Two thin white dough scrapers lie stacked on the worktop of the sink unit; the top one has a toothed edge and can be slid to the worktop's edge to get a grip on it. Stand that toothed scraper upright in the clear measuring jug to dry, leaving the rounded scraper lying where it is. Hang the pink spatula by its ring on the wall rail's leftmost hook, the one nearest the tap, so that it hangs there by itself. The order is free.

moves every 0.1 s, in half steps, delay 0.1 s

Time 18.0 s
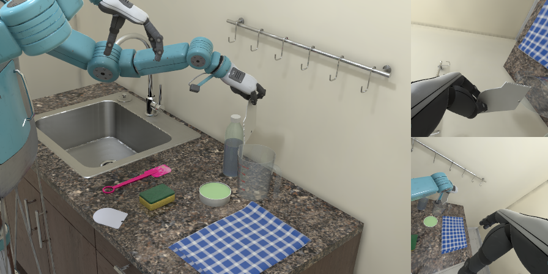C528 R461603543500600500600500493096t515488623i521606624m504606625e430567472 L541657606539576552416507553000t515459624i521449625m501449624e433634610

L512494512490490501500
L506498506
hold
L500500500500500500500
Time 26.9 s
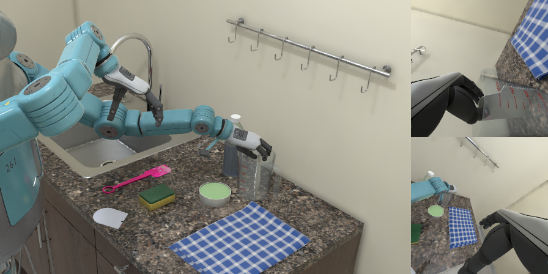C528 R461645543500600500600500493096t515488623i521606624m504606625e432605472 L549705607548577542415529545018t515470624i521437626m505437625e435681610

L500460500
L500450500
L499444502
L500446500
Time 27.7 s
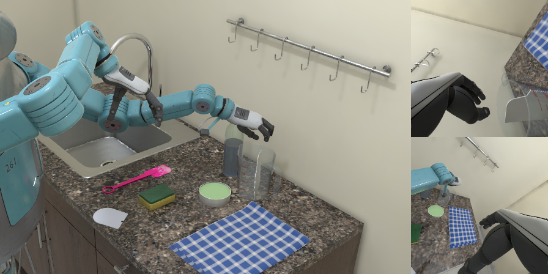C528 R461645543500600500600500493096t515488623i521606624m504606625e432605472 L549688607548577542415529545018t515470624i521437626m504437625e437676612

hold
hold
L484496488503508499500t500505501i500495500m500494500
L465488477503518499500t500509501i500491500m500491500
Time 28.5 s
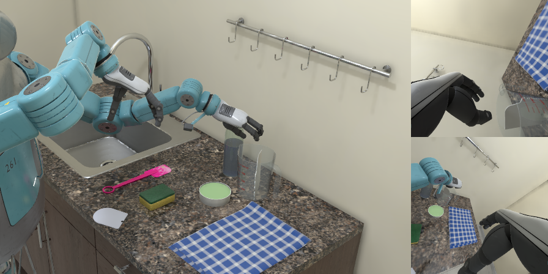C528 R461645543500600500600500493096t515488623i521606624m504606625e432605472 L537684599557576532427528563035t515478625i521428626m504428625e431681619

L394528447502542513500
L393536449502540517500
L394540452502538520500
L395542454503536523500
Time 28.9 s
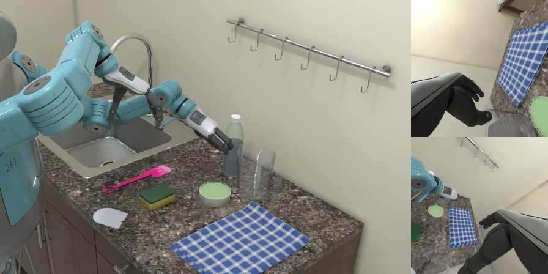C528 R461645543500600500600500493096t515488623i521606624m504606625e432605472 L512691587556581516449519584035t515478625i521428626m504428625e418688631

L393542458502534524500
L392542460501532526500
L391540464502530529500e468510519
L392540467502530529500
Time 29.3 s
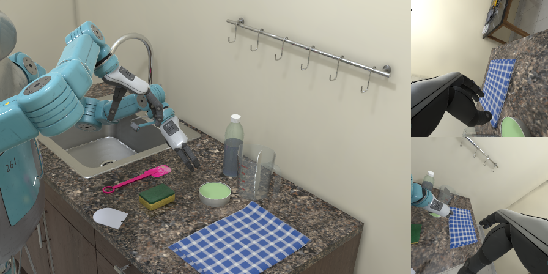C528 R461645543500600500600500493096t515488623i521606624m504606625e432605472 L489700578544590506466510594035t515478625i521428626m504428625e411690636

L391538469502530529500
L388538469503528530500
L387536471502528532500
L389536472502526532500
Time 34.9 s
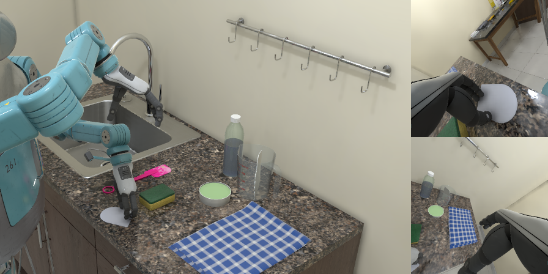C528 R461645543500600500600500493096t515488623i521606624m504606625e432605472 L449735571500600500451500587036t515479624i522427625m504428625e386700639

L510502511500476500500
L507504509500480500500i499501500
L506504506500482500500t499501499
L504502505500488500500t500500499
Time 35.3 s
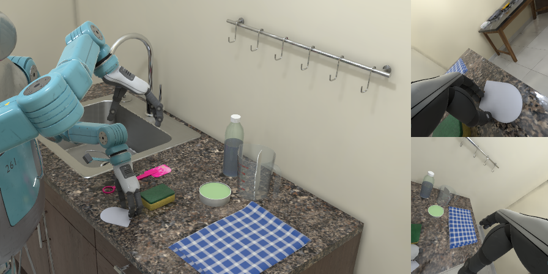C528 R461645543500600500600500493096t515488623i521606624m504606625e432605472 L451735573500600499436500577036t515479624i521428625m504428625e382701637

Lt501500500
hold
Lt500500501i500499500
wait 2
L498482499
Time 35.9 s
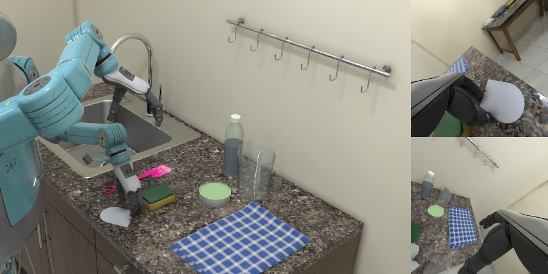C528 R461645543500600500600500493096t515488623i521606624m504606625e432605472 L451735573500600499434500575036t515479625i521428625m504428625e382702637

L499460502
L500438512
L499432522
L497440529
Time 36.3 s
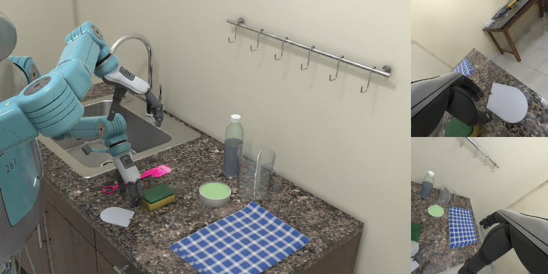C528 R461645543500600500600500493096t515488623i521606624m504606625e432605472 L451724576500600500434500575036t515479625i521428625m504428625e385699640

L498454527
L499474518
hold
hold
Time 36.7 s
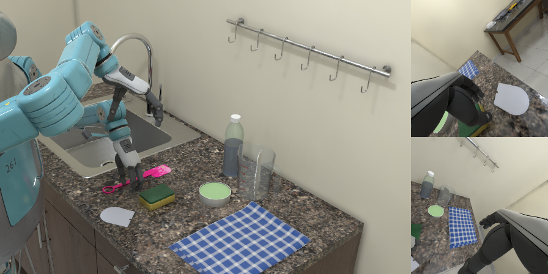C528 R461645543500600500600500493096t515488623i521606624m504606625e432605472 L450718579500600500434500575036t515479625i521428625m504428625e386696644

hold
Lt500501500i500498501
Lt500508501i499490502m500509495
Lt500519501i497479501m501524477
Lt500528499i495475499m501525462
Lt500525497i495478496m500516462
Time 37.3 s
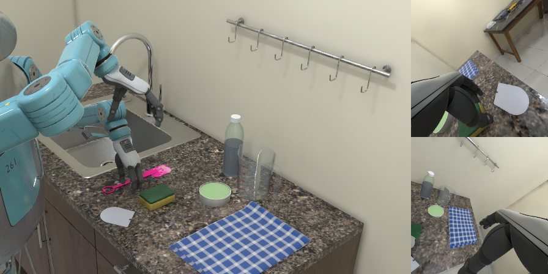C528 R461645543500600500600500493096t515488623i521606624m504606625e432605472 L450718579500600500434500575044t515487626i520417627m505440617e386696644

Li498487497m500506476
Li498495498
Li499497499m501501494
Lm501500495
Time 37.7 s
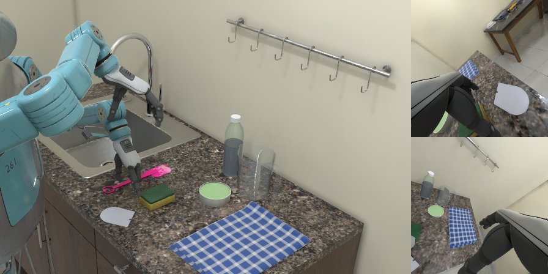C528 R461645543500600500600500493096t515488623i521606624m504606625e432605472 L450718579500600500434500575070t515511623i516396624m505456579e386696644

hold
hold
hold
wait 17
L500506516t500490502i500505502
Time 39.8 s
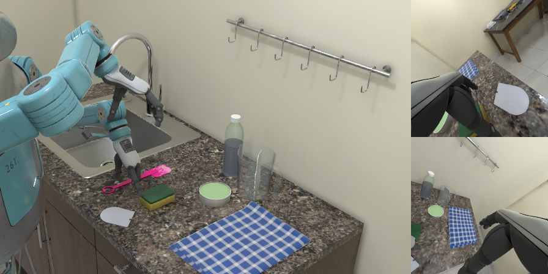C528 R461645543500600500600500493096t515488623i521606624m504606625e432605472 L450718579500600500434500575071t515512623i515395624m506456574e386696644

L499512534t500485501i500510501
L497520552501502498500t500485498i500511501e462482526
L495522564t500488493i500512496e455476529
L492520581t500489486i500512489e448466537
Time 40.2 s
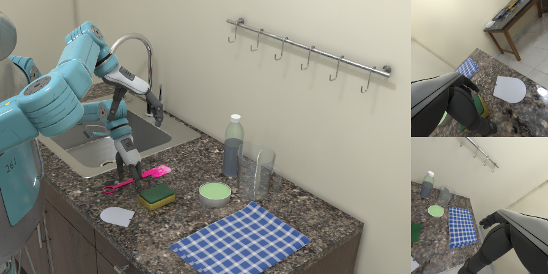C528 R461645543500600500600500493096t515488623i521606624m504606625e432605472 L450721587501600500435501576050t515496623i515406625m506456574e382693647

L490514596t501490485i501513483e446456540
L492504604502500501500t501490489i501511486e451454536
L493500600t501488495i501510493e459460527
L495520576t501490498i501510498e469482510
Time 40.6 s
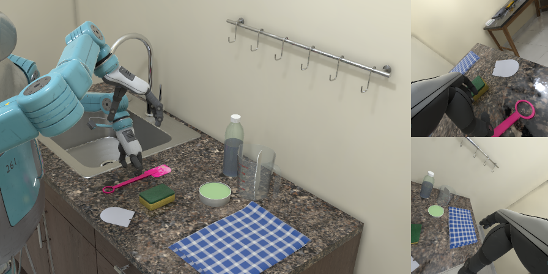C528 R461645543500600500600500493096t515488623i521606624m504606625e432605472 L449723607501600500435501576028t516483607i516424608m506456574e371685655

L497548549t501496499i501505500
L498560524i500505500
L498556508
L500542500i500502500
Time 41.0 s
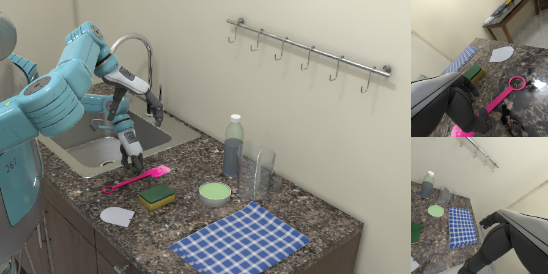C528 R461645543500600500600500493096t515488623i521606624m504606625e432605472 L448732617500600500435500576017t517476606i517432608m506456574e366684655

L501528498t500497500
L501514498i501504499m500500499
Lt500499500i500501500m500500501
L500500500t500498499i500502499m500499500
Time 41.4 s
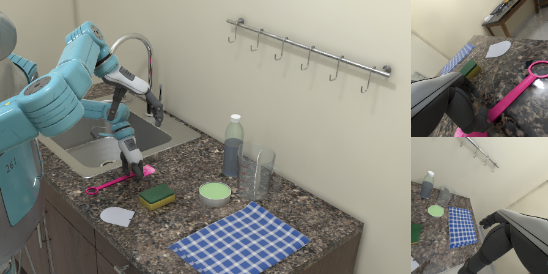C528 R461645543500600500600500493096t515488623i521606624m504606625e432605472 L448737616500600500435500576013t517474606i517435607m506456574e365686654

Lt500499500i499498500m500500501
hold
L491498499500498500500
L474492497
L460492493500496500500
L451496492
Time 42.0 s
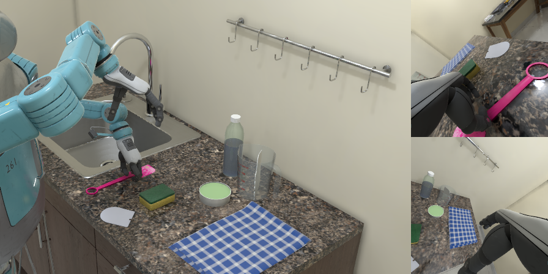C528 R461645543500600500600500493096t515488623i521606624m504606625e432605472 L446737616500600500434500575013t517473606i517433607m506457575e363685654

L452502491502496501500
L462508494
L477508496500498500500
L489504498
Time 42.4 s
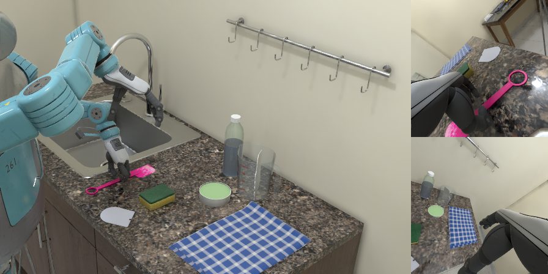C528 R461645543500600500600500493096t515488623i521606624m504606625e432605472 L436737615500600501432499574013t517473606i517433607m506457575e352684652

hold
hold
hold
L500504500
L499508502
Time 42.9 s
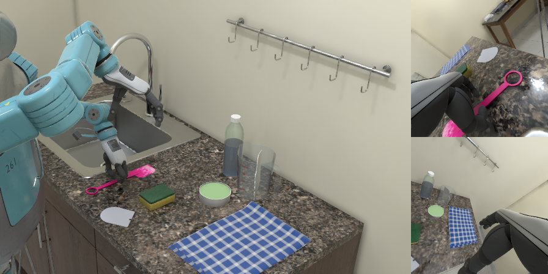C528 R461645543500600500600500493096t515488623i521606624m504606625e432605472 L435737615500600501432500573013t517473606i517433607m506457575e352684652

L499510502
L497510501
L500510500
L500510500
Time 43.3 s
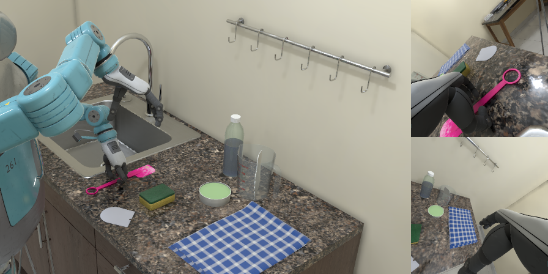C528 R461645543500600500600500493096t515488623i521606624m504606625e432605472 L435739615500600501432500573013t517473606i517433607m506457575e352684652

L500508500
L500508500
Li500500501
L500500500
hold
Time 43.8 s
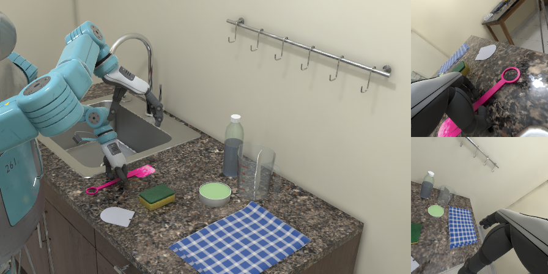C528 R461645543500600500600500493096t515488623i521606624m504606625e432605472 L435741615501600501432500573013t517473606i517433607m506457575e352685651

hold
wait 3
Lt500496500i500503501
Lt500495500i500504500
Lt501496500i501505500
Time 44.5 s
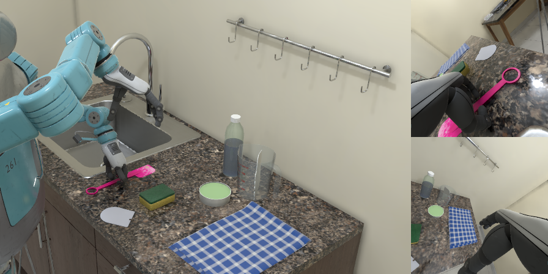C528 R461645543500600500600500493096t515488623i521606624m504606625e432605472 L435740615500600501432500573009t517470606i518435608m506457575e352685651

Lt501497500i501505500
Li500504500
Lt500498500i500504500
Li500502500
Lt500500499m500500499
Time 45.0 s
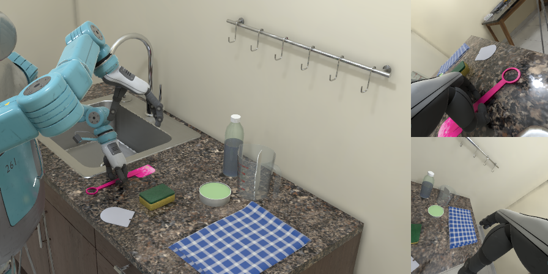C528 R461645543500600500600500493096t515488623i521606624m504606625e432605472 L435740615500600501432500573004t518467607i518440608m506457575e352685651

Lt500499499i500502499m500500497
Lt500497499i500504499
Lm500500497
Li501504499m500500497
Lt500496498i501505498m500500497
Lt500495498i501506498m500500497
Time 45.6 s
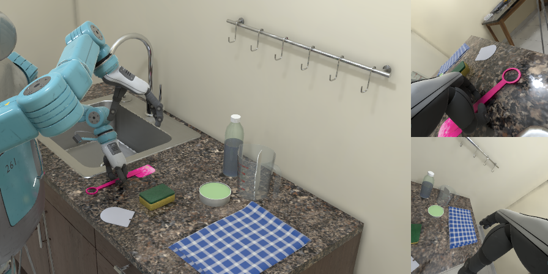C528 R461645543500600500600500493096t515488623i521606624m504606625e432605472 L435740615500600501432500573004t518467606i518440608m506457570e352685651

L499496502i501506497m500500497
L500484500t500494497i501507497
L500464500t501493496i502508496m500499498
L501448498500498500500
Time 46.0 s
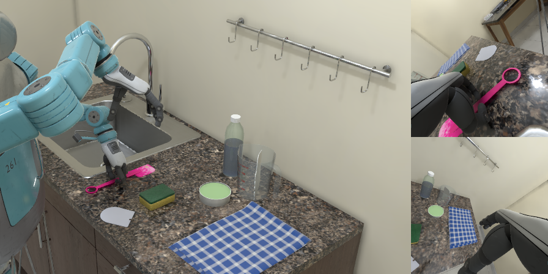C528 R461645543500600500600500493096t515488623i521606624m504606625e432605472 L435739615500600501432500573004t518467607i518441608m506456567e352684652

L512438503498490499500t501492496m500499498
L533434508495478497500
L551440511491464495500i500509495m500500497
L564450517489454491500
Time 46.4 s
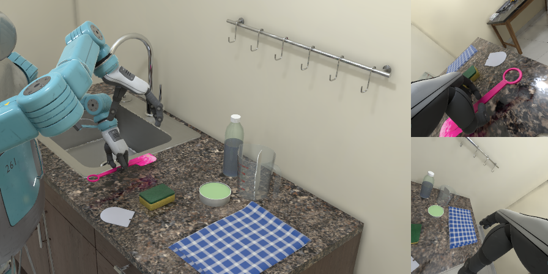C528 R461645543500600500600500493096t515488623i521606624m504606625e432605472 L438727615501600499427501568004t518467606i519441608m506455565e353682654

L571454518487450490500
L571456521485450489500
L568454522484450488500
L567452523484448488500
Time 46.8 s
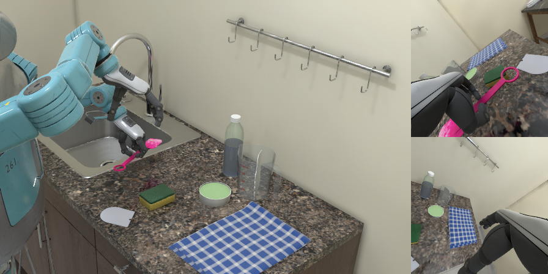C528 R461645543500600500600500493096t515488623i521606624m504606625e432605472 L452717619509599492408511539004t518467607i518441608m506455563e359687652

L566452522484448488500
L565452524484450488500
L562450525483450485500
L559450525483450485500
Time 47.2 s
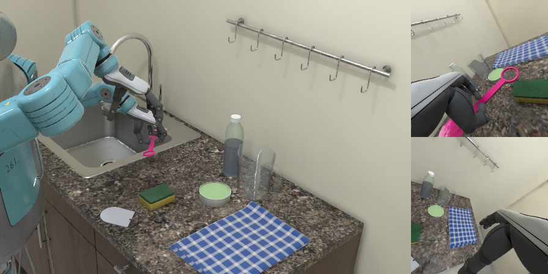C528 R461645543500600500600500493096t515488623i521606624m504606625e432605472 L467706623521597485402521501004t519467607i518441608m506455563e368693648

L555450525481452484500
L553450524482452483500
L549450524482452483500
L545452522483452481500
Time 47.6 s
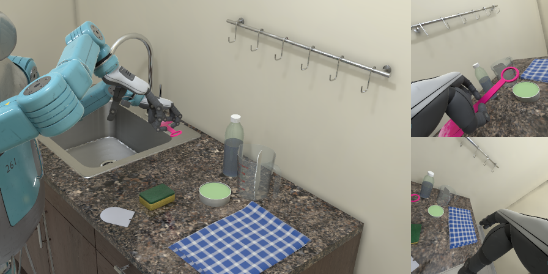C528 R461645543500600500600500493096t515488623i521606624m504606625e432605472 L481694629539590483413530460004t519467607i518441608m506455563e383700639

L543452521482454480500
L542452520483454478500
L537452519483454478500
L533454519482454475500
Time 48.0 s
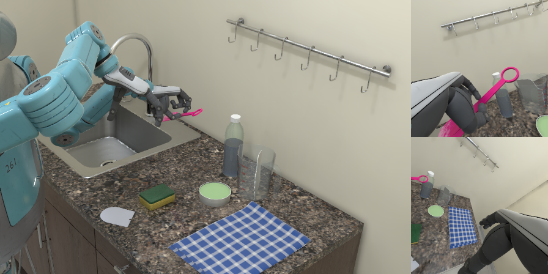C528 R461645543500600500600500493096t515488623i521606624m504606625e432605472 L491684633556582487437533430004t519467607i518441608m506455563e396703630

L531454518482456475500
L528454516485456475500
L524454514485456475500
L522456513484456472500
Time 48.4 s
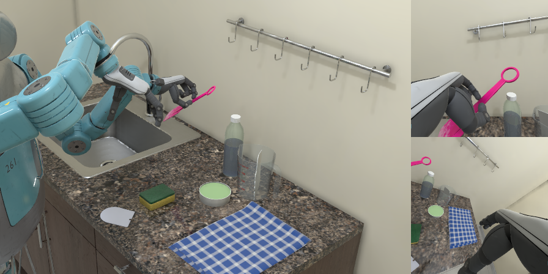C528 R461645543500600500600500493096t515488623i521606624m504606625e432605472 L498673637572569498469530410004t519467607i518441608m506455563e407703618

L519456511485456470500
L516456512486456469500
L514456513488458470500e541478473
L514458513488458470500e540472491
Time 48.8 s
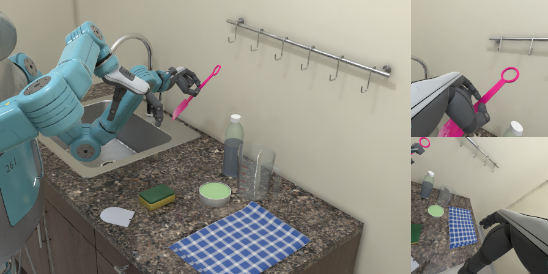C528 R461645543500600500600500493096t515488623i521606624m504606625e432605472 L502664640582555513500523403004t519467607i518441608m506455563e415701610

L511458516486458469500e541470489
L510460515486460469500e542466492
L509462512488462470500e538466494
L508466514489464471500e537466496
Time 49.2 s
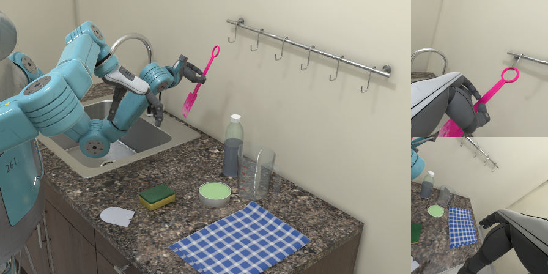C528 R461645543500600500600500493096t515488623i521606624m504606625e432605472 L505654644586537536536507407004t519467607i518441608m506455563e425693607

L518478520493474477500e531468499
L533492531496484486500e524472507
L534502534497492494500
L526506527t499492496i502509495
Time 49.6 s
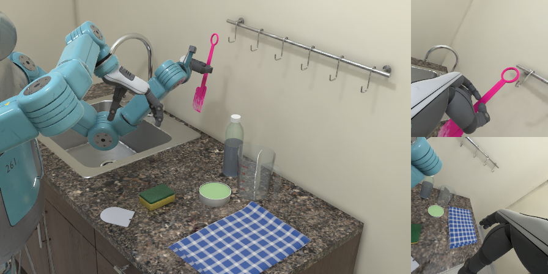C528 R461645543500600500600500493096t515488623i521606624m504606625e432605472 L509650650583527549552497415004t519467607i518441608m506455563e431687608

L515504514
L506502506
hold
hold
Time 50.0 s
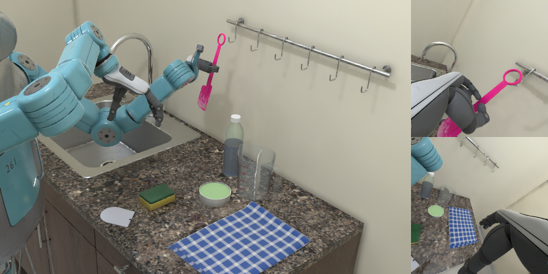C528 R461645543500600500600500493096t515488623i521606624m504606625e432605472 L512650652583527550552496415004t518467607i519441608m506455563e432686608

hold
L505500503501502498500
L511502509499502497500
L515504514498502496500
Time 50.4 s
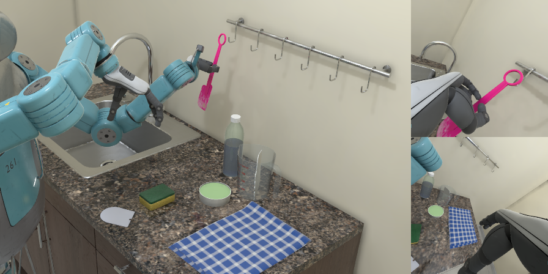C528 R461645543500600500600500493096t515488623i521606624m504606625e432605472 L513650653583526549552496414004t517467607i519441608m506455563e431686608

L517504515498504496500
L519506516498504496500
L520506517499504495500
L520508517501502494500
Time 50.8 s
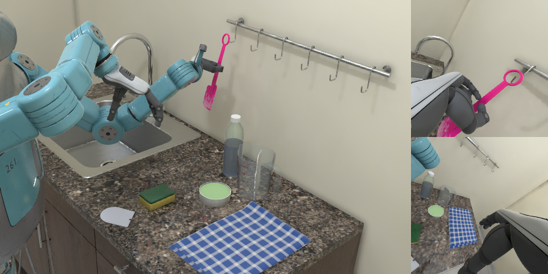C528 R461645543500600500600500493096t515488623i521606624m504606625e432605472 L517652656585525547550493414004t517467607i519441608m506455563e432685609

L519512516503500495500
L519514516505500496500
L519514516506502494500
L516516516509500489500
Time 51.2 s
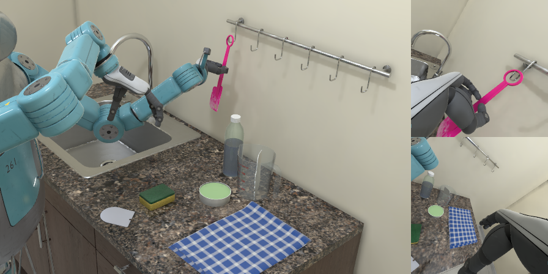C528 R461645543500600500600500493096t515488623i521606624m504606625e432605472 L522654660586519547548493413004t517467607i519441608m506455563e432684611

L515518514512500488500
L515518511512500488500
L513516510509500489500
L508514510508500491500
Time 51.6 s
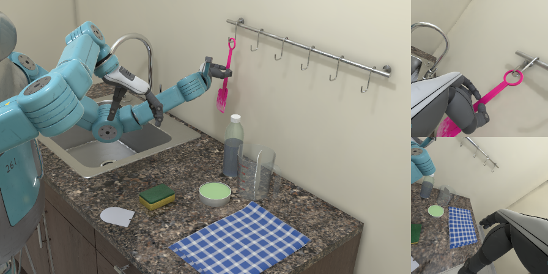C528 R461645543500600500600500493096t515488623i521606624m504606625e432605472 L524657662587509548548495413004t517467607i519441608m506455563e431685613

L506510506506500494500
hold
L502500501501500498500
L500500500
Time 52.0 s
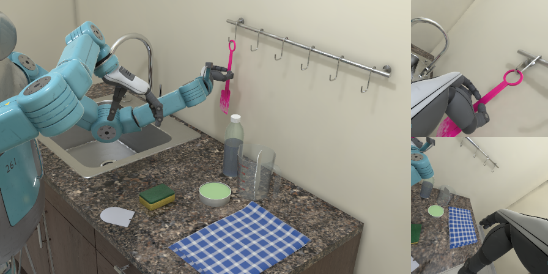C528 R461645543500600500600500493096t515488623i521606624m504606625e432605472 L526658663588504548548496412004t517467607i519441608m506455563e430686614

hold
hold
Lt501496498i501505497
Lt499500500i500501500
Lt500501500i500499500
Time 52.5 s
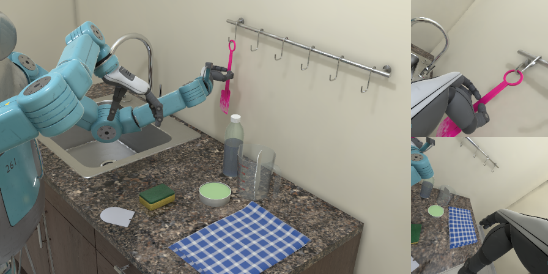C528 R461645543500600500600500493096t515488623i521606624m504606625e432605472 L525658663588504548548496412004t518467607i519441608m506455563e430686614

Lt500502500i500498500
Lt500503501i500497500
Lt500506500i499493500m500501504
Li499493500m500501506
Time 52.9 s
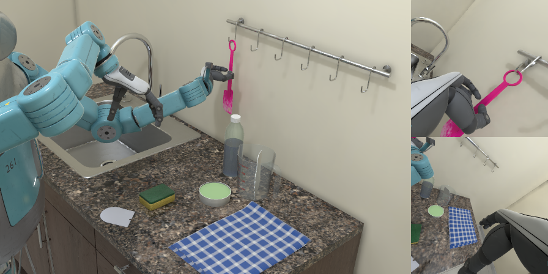C528 R461645543500600500600500493096t515488623i521606624m504606625e432605472 L525658663588504548548496412008t517470607i519438608m506455563e430686613

Lt500503499m500500506
Lm500500506
Lm500500506
L495500497t499504500i499496499
